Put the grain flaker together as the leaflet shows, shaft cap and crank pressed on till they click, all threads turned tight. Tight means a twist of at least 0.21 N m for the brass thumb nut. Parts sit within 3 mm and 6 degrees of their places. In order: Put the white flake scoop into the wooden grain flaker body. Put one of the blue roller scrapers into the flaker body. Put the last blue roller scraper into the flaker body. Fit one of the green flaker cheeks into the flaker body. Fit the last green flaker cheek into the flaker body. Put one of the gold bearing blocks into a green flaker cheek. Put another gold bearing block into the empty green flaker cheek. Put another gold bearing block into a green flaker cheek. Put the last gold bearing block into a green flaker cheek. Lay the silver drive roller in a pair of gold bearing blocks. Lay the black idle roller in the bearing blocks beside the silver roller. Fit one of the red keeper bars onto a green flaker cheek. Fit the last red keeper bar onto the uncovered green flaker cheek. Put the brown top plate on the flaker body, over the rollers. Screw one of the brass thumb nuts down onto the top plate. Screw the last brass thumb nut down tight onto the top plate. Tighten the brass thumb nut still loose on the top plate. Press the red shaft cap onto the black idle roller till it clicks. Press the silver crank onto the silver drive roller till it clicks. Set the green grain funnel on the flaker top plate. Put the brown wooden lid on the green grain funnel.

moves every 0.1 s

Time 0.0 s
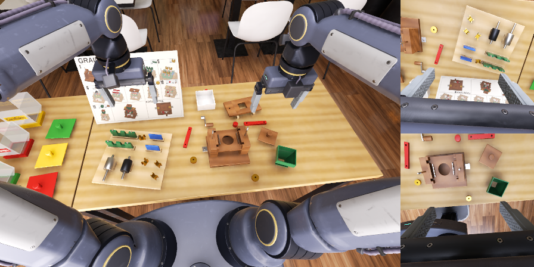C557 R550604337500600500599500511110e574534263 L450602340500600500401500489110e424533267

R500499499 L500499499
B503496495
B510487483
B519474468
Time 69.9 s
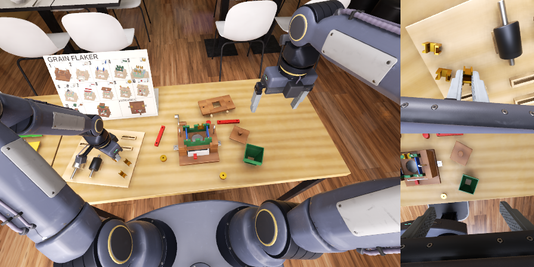C557 R550604337500600500599500511110e574534263 L412674331500600500414500551014e408550291

L545478504500513500500
L553480506500516500500
L553481506500516500500
L554481506500516499500
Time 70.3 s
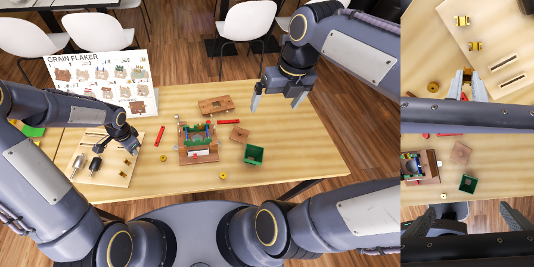C557 R550604337500600500599500511110e574534263 L434666334500600500428500569014e416545290

L554480506500516499500
L554481506500516500500
L553481506500516500500
L553481506500516499500
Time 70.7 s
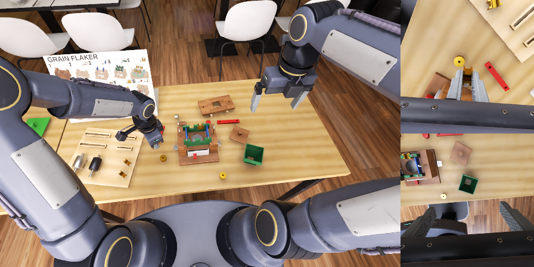C557 R550604337500600500599500511110e574534263 L456658337500600500446500584014e425543292

L553481506500516499500
L553481506500516500500
L553480506500516500500
L553480506500516499500
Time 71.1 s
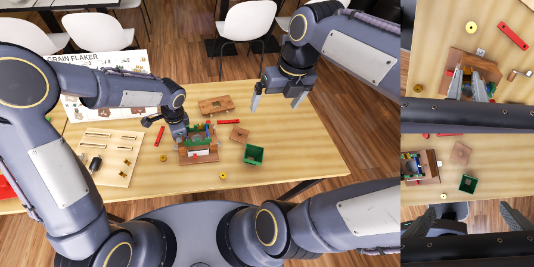C557 R550604337500600500599500511110e573534263 L479650340500600499467501595014e433544296

L552482506500515499500
L548489506500514500500
L542499505500513500500
L527512503501508499500
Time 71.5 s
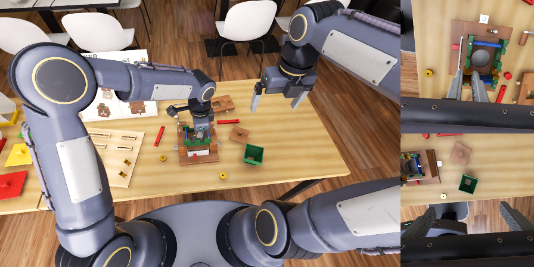C557 R550604337500600500599500511110e573534263 L498647342500600499487501599014e444547302

L512521500501504499500
L502516499
L499505499500500500500
hold
hold
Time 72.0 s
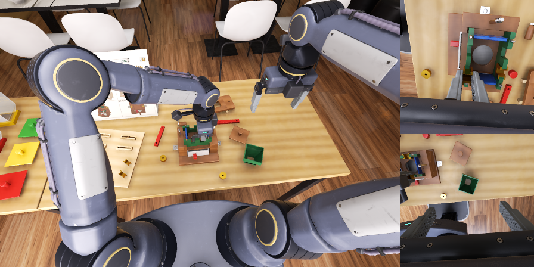C557 R550604337500600500599500511110e573534263 L500653343500600499489501599014e447550305

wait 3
L499500500
hold
hold
L499499499
hold
L499501498
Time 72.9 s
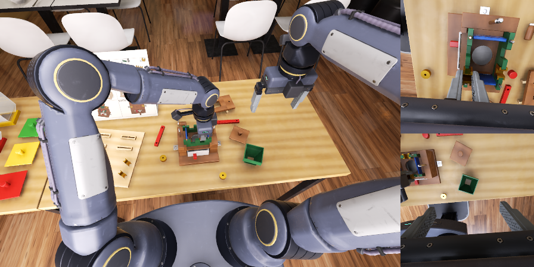C557 R550604337500600500599500511110e573534263 L500653343500600499488501599014e447550305

L499504498
L498509498
L499512499
L499513499
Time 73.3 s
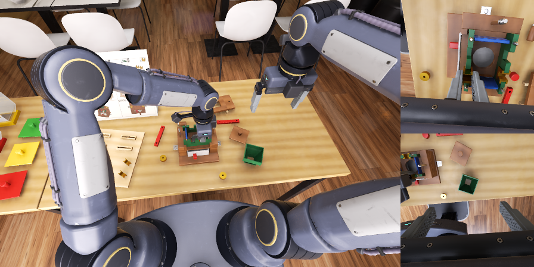C557 R550604337500600500599500511110e573534263 L499656343500600499488501599014e448551306

L500511499
L500507499
L499503499
hold
